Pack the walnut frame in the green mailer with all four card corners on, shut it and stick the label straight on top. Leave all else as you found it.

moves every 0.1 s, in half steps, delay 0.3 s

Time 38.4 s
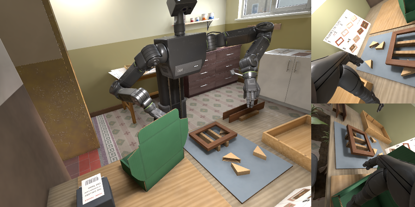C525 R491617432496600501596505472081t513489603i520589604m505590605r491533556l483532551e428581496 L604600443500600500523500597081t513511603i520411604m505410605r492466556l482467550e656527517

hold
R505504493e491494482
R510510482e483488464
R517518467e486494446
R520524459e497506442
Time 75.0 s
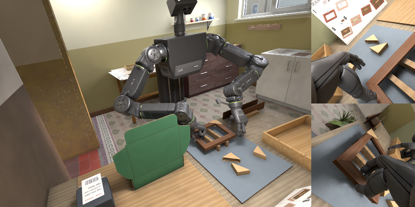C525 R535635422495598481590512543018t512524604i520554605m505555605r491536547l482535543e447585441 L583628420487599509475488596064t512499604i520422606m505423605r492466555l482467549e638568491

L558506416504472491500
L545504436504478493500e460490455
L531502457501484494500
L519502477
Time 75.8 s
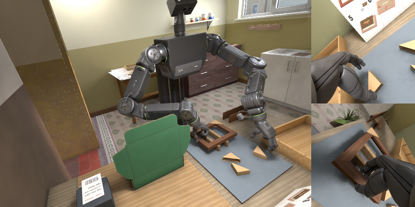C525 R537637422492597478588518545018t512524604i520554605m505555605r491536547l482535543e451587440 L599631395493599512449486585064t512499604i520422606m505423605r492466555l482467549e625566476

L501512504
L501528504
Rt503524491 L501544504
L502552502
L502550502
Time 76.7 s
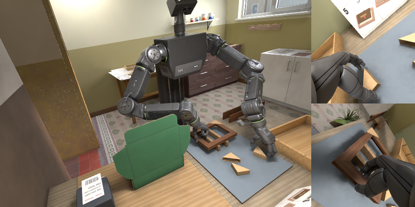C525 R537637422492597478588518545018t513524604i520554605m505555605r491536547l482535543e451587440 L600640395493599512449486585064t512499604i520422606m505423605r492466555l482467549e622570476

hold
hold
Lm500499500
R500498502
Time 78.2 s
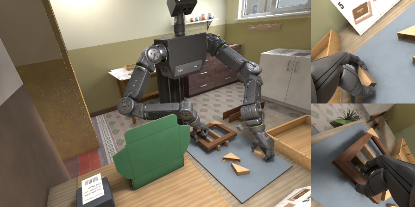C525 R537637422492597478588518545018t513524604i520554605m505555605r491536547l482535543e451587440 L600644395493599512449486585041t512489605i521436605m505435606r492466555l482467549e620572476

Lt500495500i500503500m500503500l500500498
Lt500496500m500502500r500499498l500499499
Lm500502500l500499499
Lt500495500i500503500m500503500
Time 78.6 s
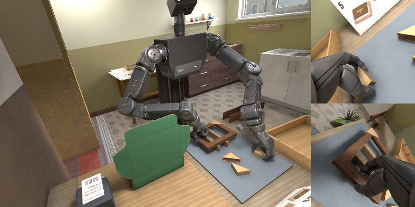C525 R537637422492597478588518545018t513524604i520554605m505555605r491536547l482535543e451587440 L600645395493599512449486585037t513487604i520438605m505437605r492466553l482467548e620572476

hold
Lm500503500
Lt500495499i499504499m500503500
hold
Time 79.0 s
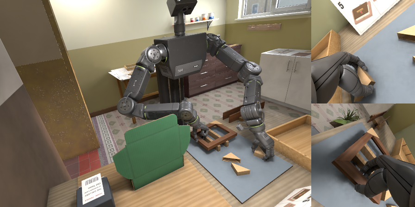C525 R537637422492597478588518545018t513524604i520554605m505555605r491536547l482535543e451587440 L600645395493599512449486585035t513486605i520439605m505439605r492465551l482466546e620572476

hold
L499486504
L499472504
L502454502e517476497
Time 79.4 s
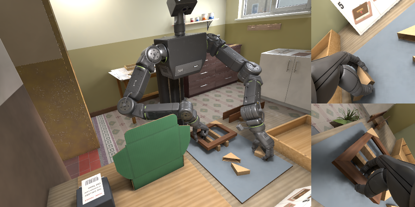C525 R537637422492597478588518545018t513524604i520554605m505555605r491536547l482535543e451587440 L600645395493599512449486585031t512485604i520440605m505442605r492465551l482466546e620572476

L502442502e521470496
L501428504502506500500
L498420508502514502500
L500424512502526502500
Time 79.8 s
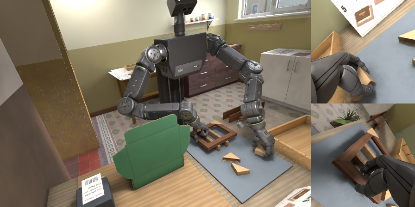C525 R537637422492597478588518545018t513524604i520554605m505555605r491536547l482535543e451587440 L600640395493599511448487585031t512485604i520441605m505442605r492465551l482466546e621571476

L499438514502538502500
L499454516501544504500
L498466518503548505500
L498470518503550505500
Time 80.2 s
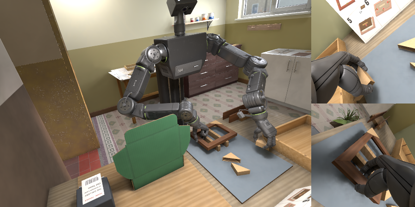C525 R537637422492597478588517545018t513524604i520554605m505555605r491536547l482535543e451587440 L599628396493599513456486589031t512485604i520441605m505442605r492465551l482466546e627565477

L498472518501550504500e526476513
L498474518501550504500
Rt504524491i497485494 L498476518501550504500
L498476518503550505500
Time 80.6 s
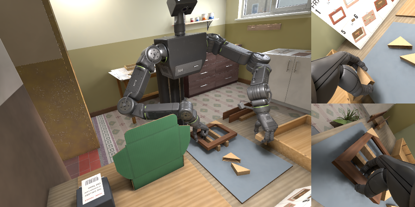C525 R537637422492597478588518545018t513524604i520554605m505555605r491536547l482535543e451587440 L599622399495599516482484597031t512485604i520441605m505442605r492465551l482466546e632562480

L498476518504550503500
L498476518504550503500
Rt503525490m500487495 L496478518502550502500
L496480518501548504500
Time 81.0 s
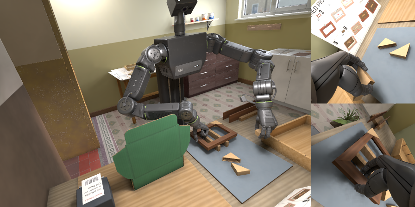C525 R537637422492597478588518545018t513524604i519554605m505555605r491536547l482535543e451587440 L599619401498598518510483598031t512485604i520441605m505442605r492465551l482466546e636558482

L498484518502548502500
L498486518504550503500
L498488518504550503500
L496490518504550503500
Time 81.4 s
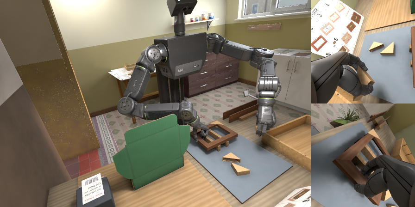C525 R537637422491597478588518545018t513524604i519554605m506555605r491536547l482535543e451587440 L599615404502598519536482591031t512485604i520441605m505442605r492465551l482466546e638556484

L496492520504550501500
L496494520504550501500
L496496520504550501500t501495500m500502500e491494486
L498496518504550501500
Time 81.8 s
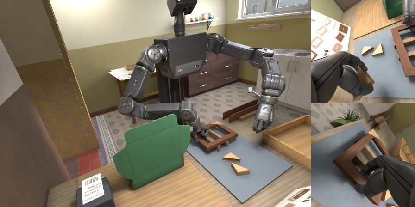C525 R537637422491597478588518545018t513524604i519554605m506555605r491536547l482535543e451587440 L599614406506598519560481578031t512485604i520441605m505442605r492465551l482466546e638556484

L498498518504550499500
L498498518504550499500
L496498518504550499500t501496499i500502500
Rt501525490 L496498520504550501500t501497499m500500499e486488479
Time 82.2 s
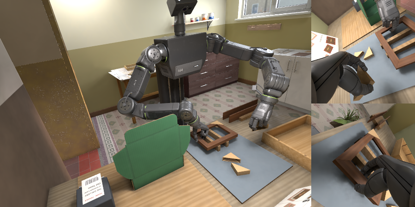C525 R537637422491597478588518545018t513524604i519554605m506555605r491536547l482535543e451587440 L599613409511598519579480557031t512485605i520441605m505442605r492465551l482466546e637555482

L496498520504550501500m501500500r500500501l500501501e488474477
L498498520504550499500e489464475
L498498520504548499500t500495500m500501500e487458473
L498498520502548498500e485458471
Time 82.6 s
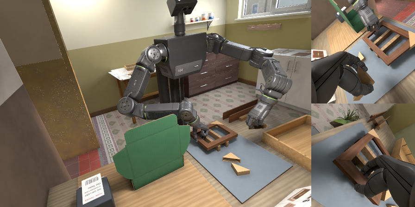C525 R537637422491597478588518545018t513524604i519554605m506555605r491536547l482535543e451587440 L598613412517597517592478532031t513485604i520441605m505442604r492465551l482466546e635555479

L498498520502548498500i499502500m500502500r500500499l500499499e484458470
L498498520503550496500e480460469
L498498520505550497500t501497500e477458473
L498498520503550496500m500501500l501500500e475460471
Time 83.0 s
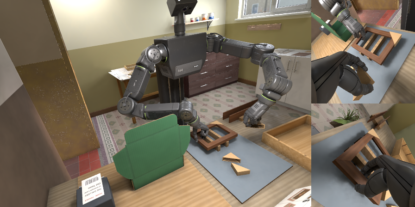C525 R537637422491597478588518545018t513524604i519554605m506555605r491536547l482535543e451587440 L598613414522597514597478505030t512484605i521441605m505442605r492465552l482467547e633549476

L498498520503548496500t501498500r500500501l501501501e475462473
L498500520503548496500m501500500e474458476
L498498520503550496500t500498499r500500502l500501502e472460476
L498498520503550496500m500499500e475468481
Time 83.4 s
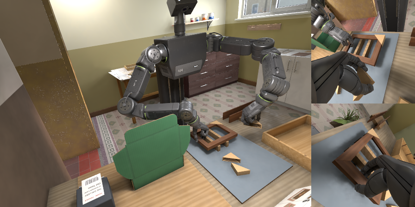C525 R537637422491597478588518545018t513524604i519554605m506555605r491536547l482535543e451587440 L598613417526596509594476478030t513485605i520441606m505443605r492465551l482466546e631542471

L498498520503550496500i500501500
L498500522503550496500
Rt502525491i499486495 L500500522503550496500t501497500m500500501
L500504520501550496500t501495499i500502499m500501500
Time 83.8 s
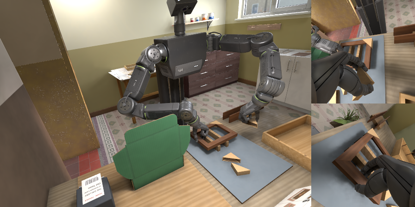C525 R537637422492597478588518545018t512524604i519554605m506555605r491536547l482535543e451587440 L598613420530595502584475452030t512485604i520441606m505442605r492466553l482467548e627535468

L500508520501548496500t501495500r500500499l500499499
L498514520501548496500t500496500e486498489
Rt502524491i498487495m499488495 L498522522503548496500m500502500
L498536520503550496500
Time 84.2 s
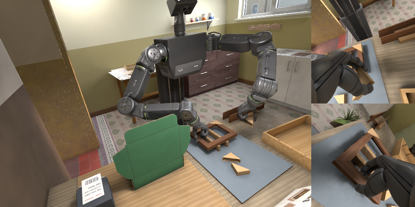C525 R537637422492597478588518545018t512524604i520554605m506555605r491536547l482535543e451587440 L598614422531595494567474431030t513484604i520442605m505442605r492466553l482467548e625534467

Rt502523492i499488495 L500550520503550496500
L500568520501548496500t500498499i499501500m501501500
L500580518498542498500t500498500e480542490
L499576516498534498500r500500501l500500501e478540489
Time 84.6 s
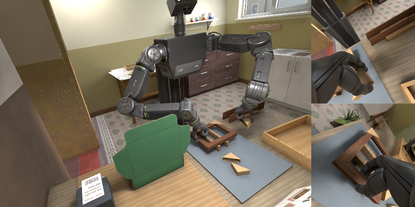C525 R537637422492597478588518545018t512524604i519554605m506555605r491536547l482535543e451587440 L597618425531594487545473415029t512484605i521442605m505443605r492466553l482466548e623534465

Rt503524491 L500558512498524498500
L498534508t501498500
L501516506500506500500
Rt503526490i497487496m499487495 Lm500500501r500501501l501501501
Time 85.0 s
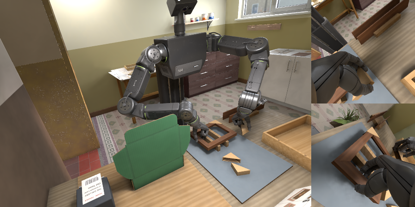C525 R537637422491597478588518545018t512523604i521554604m506555605r491536547l482535543e451587440 L597630427528594480524473407030t512485605i520442605m505443605r492466553l482466548e620540464

hold
hold
hold
L500498502
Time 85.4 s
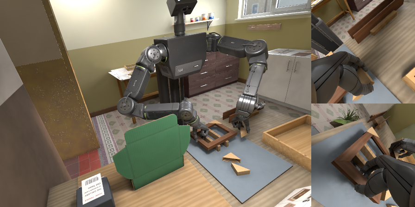C525 R537637422492597478588518545018t513524604i520554605m505555605r491536547l482535543e451587440 L597633428528594479520473406030t512485605i520442605m505443605r492466554l482467549e619543463

Rt503524491i498487495m499488495 L500498502498500500500
L495500503499498496500
L491504504498494489500
L486506507499490485500
L482508509497488485500
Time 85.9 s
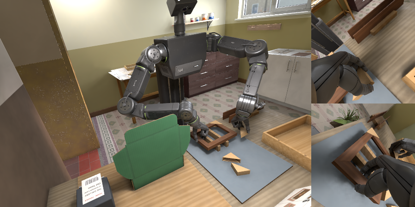C525 R537637422492597478588518545018t513524604i520554605m505555605r491536547l482535543e451587440 L597633428528594479520473406030t512485605i520442605m505443605r492466554l483467549e619543463

L480506508498492489500
L478506510499496496500
L484506507502498502500
L493510507502500509500
